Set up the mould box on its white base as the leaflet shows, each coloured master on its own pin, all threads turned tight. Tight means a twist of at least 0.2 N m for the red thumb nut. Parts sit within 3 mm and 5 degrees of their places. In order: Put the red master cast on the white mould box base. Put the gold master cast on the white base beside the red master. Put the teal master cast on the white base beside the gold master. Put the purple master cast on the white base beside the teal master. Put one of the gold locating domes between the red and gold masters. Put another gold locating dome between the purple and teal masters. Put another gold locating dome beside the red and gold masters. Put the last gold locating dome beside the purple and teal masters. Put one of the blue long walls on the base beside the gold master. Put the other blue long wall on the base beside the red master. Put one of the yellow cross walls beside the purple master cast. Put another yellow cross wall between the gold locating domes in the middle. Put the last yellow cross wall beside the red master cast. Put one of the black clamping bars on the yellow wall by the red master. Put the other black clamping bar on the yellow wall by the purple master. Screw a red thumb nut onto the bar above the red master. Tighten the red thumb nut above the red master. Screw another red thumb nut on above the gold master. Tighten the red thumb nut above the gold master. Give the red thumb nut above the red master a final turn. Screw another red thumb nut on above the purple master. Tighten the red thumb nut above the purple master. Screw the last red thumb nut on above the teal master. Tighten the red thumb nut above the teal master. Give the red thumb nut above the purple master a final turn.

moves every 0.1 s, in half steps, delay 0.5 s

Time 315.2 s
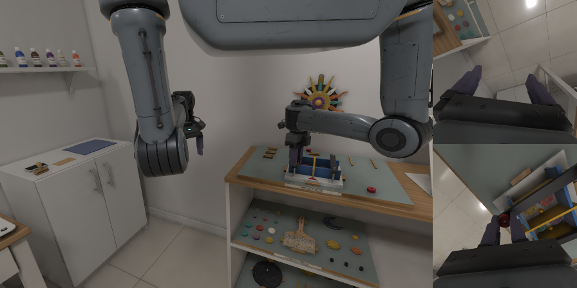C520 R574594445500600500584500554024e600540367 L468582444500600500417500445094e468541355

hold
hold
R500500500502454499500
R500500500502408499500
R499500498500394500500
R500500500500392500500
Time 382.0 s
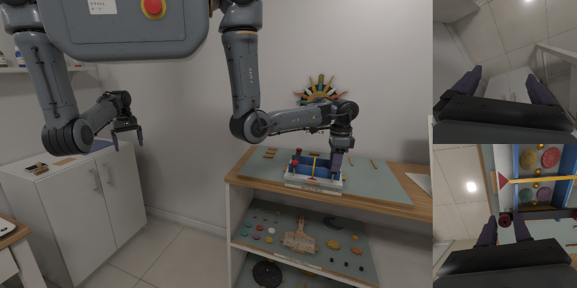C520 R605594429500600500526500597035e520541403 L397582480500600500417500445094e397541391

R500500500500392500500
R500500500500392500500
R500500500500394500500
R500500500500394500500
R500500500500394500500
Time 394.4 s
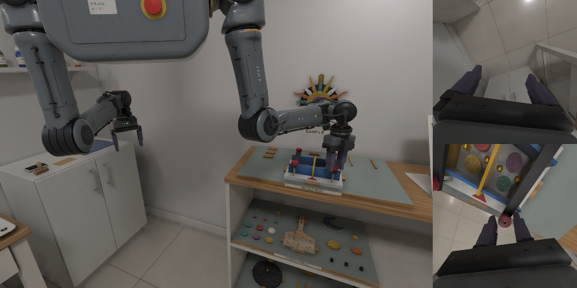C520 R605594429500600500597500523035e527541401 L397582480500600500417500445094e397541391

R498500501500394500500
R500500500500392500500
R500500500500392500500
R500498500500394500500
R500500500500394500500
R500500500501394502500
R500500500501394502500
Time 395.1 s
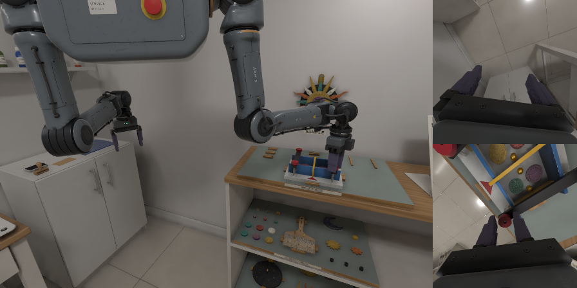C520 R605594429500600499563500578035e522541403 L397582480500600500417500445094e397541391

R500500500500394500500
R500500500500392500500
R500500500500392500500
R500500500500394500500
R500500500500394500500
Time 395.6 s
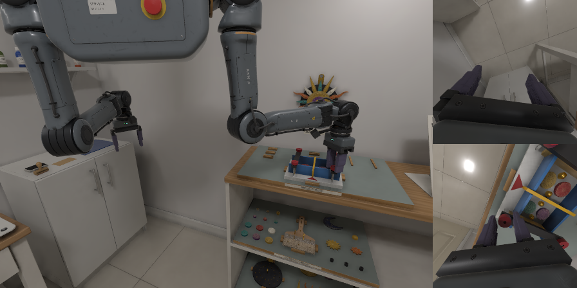C520 R605594429500600500475500597035e518542405 L397582480500600500417500445094e397541391

R500500500500394500500
R501500502500394500500
R501500502500394500500
R500500500500392500500
R499500498501392502500
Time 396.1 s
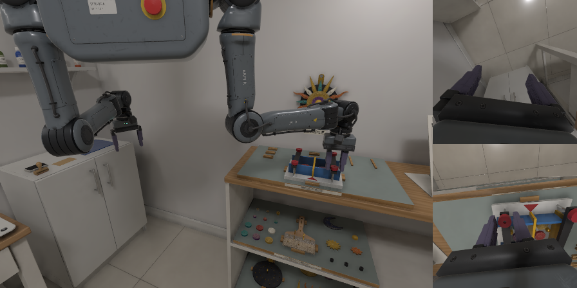C520 R605594430500600500404500527035e517542409 L397582480500600500417500445094e397541391

R500500500501394502500
R501500502500394500500
R502500499500394500500
R499500498500394500500
R500500500500394500500
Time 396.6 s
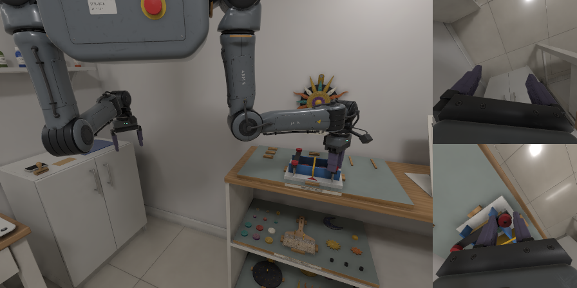C520 R604594430500600500436500424035e519541414 L397582480500600500417500445094e397541391

R500500500498394501500
R500500500498398501465
R500500500500424500500e509496511
R500500500501454502500
R500500500501478502500
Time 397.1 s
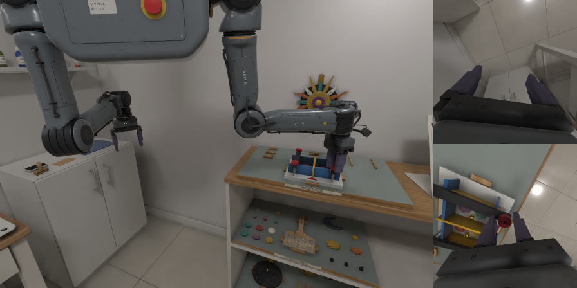C520 R605594429500600500523500403035e523541418 L397582480500600500417500445094e397541391

R501500502500494500500
hold
hold
hold
hold
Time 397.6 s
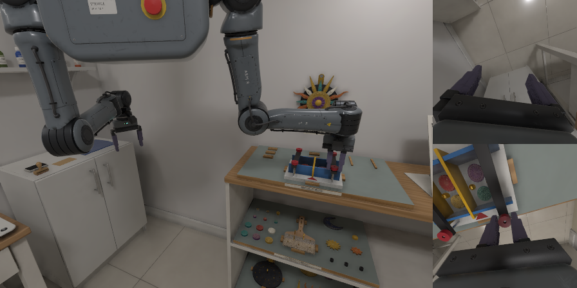C520 R604594429500600500586500450026e527539422 L397582480500600500417500445094e397541391

R501500502500546500500
R501500502500592500500
R500500500500606500500
R500500500500608500500
R500500500500608500500
R500500500499606498500
R500500500499606498500
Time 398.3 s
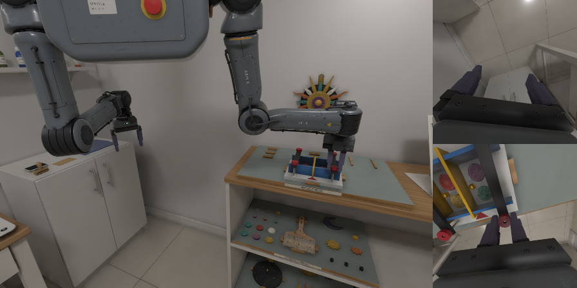C520 R605594429500600499579500439025e526540421 L397582480500600500417500445094e397541391

R500500500499608498500
R500500500500608500500
R500500500500606500500
R500500500499606498500
R500500500499606498500
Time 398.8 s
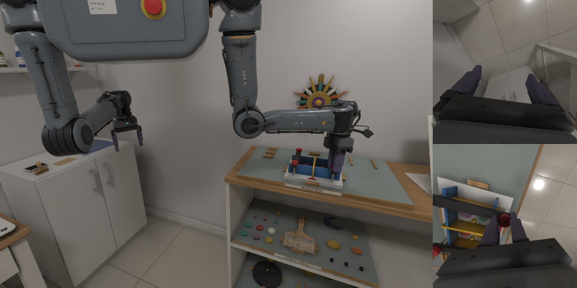C520 R605594430500600500488500401025e521541416 L397582480500600500417500445094e397541391

R500500500500606500500
R500500500500608500500
R500500500500608500500
R500500500499606498500
R500500500499606498500
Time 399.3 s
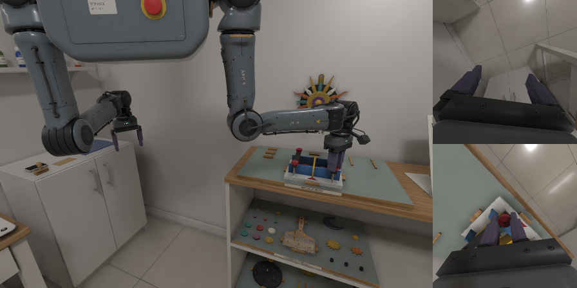C520 R605594430500600500408500460025e517542411 L397582480500600500417500445094e397541391

R500500500499606498500
R500500500500606500500
R500500500500608500500
R500500500500606500500
R498500501500606500500
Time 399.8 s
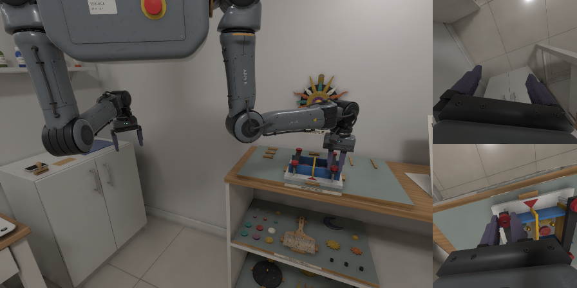C520 R605594430500600500419500559025e517542407 L397582480500600500417500445094e397541391

R498500501500606500500
R498500501500606500500
R498500501500608500500
R498500501500602500510
R498500501499576498500
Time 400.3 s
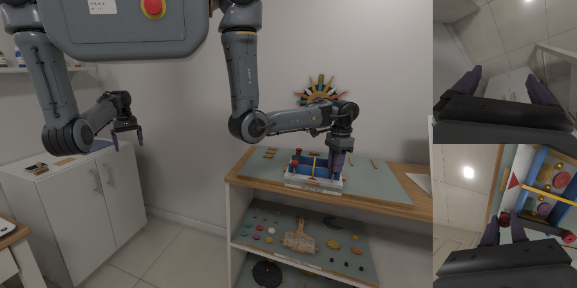C520 R605594429500600500509500600025e520542404 L397582480500600500417500445094e397541391

R500500500500546500500
R500500500500522500500
hold
R500500500
hold
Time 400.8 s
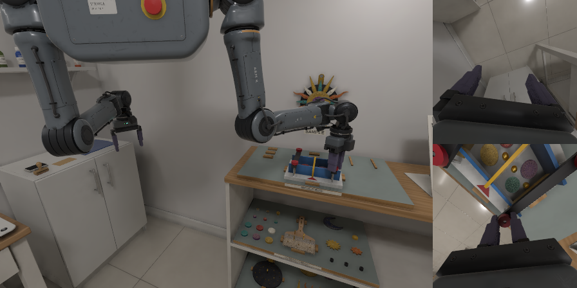C520 R605594429500600500590500544025e525541402 L397582480500600500417500445094e397541391

hold
hold
R500500500500454500500
R500500500500408500500
R500500500500394500500
R500500500500392500500
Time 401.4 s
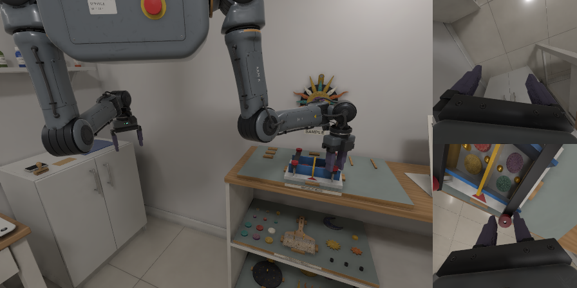C520 R605594430500600500597500523035e526541401 L397582480500600500417500445094e397541391

R500500500500394500500
R500500500500394500500
R500500500500394500500
R500500500500394500500
R500500500500392500500
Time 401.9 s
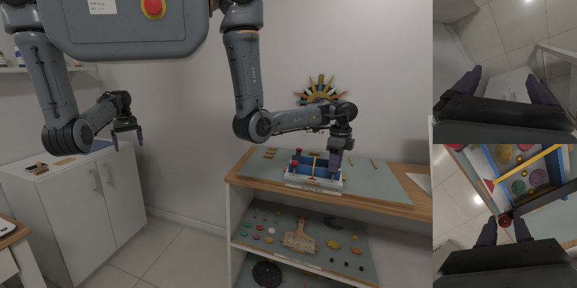C520 R605594430500600500562500578035e523541402 L397582480500600500417500445094e397541391

R500500500500394500500
R500498500500394500500
R500498500500392500500
R500500500498394501500
R500502500498394501500
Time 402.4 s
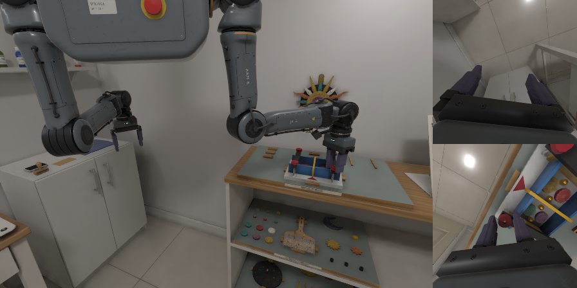C520 R605595429500600500464501593035e518542405 L397582480500600500417500445094e397541391

R502500499500394500500
R500500500501394502500
R500500500501394502500
R500500500500394500500
R500500500500392500500
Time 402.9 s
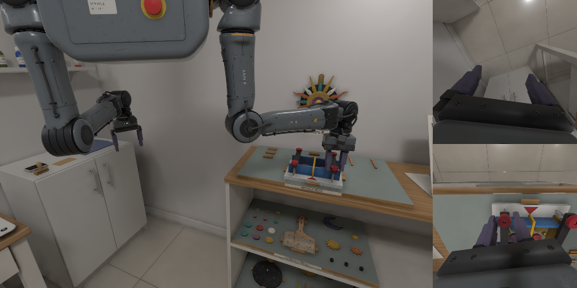C520 R604594430500600499401500517035e517542409 L397582480500600500417500445094e397541391

R500500500500392500500
R501500502500394500500
R500500500500394500500
R500500500500394500500e514498515
R500500500499394503500
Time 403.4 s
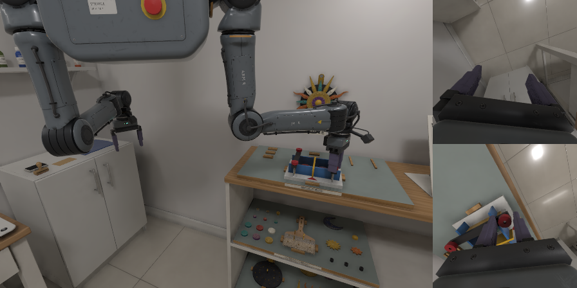C520 R605595429500600500435500424035e518541413 L397582480500600500417500445094e397541391

R500500500499394503500
R501498502500398500465
R500500500500424500500
R500500500500454500500
R500500500500478500500
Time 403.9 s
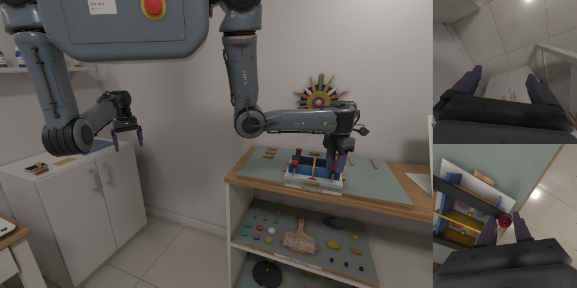C520 R604595429500600500533499405035e522541417 L397582480500600500417500445094e397541391

hold
hold
hold
hold
R500500500500544500500
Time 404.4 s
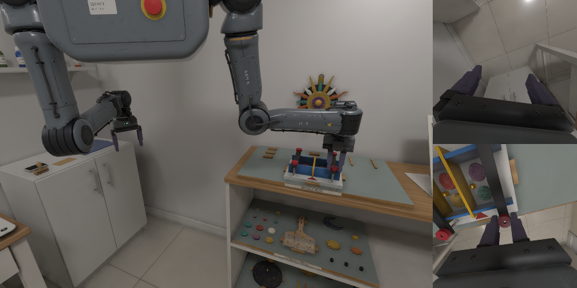C520 R605594430500600500587499451026e527539422 L397582480500600500417500445094e397541391

R500500500500588500500
R500500500500600500500
R500500500500600500500
R500500500500600500500e475506475
R500500500500602500500
R500500500502602499500
R500500500502600499500
